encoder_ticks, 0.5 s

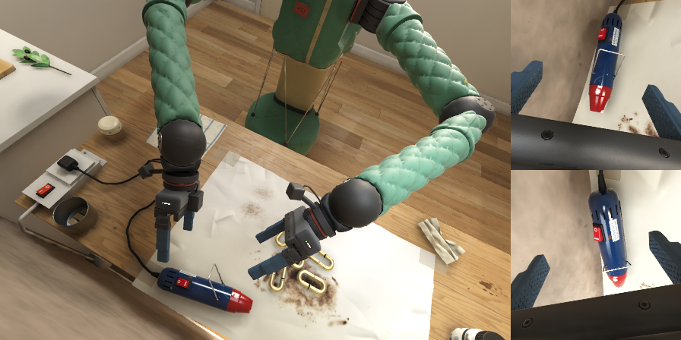R joints 101 10 -108 54 90 -43 127, 1138 66 134, 62 26 -74, -73 -14 -67, 110. L joints 90 41 -84 73 98 -40 -68, 1088 233 169, 63 -53 -56, -72 -14 -68, 110. Torso joints 452. Camera 1215 220 669, -50 -14 -85, -45 88 12
3198,2156,817,2664,3067,1554,3490,110,3067,2518,1093,2880,3166,1594,1276,110,452

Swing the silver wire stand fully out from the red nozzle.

3200,2158,818,2667,3066,1553,3492,110,3067,2518,1093,2880,3165,1594,1276,110,452
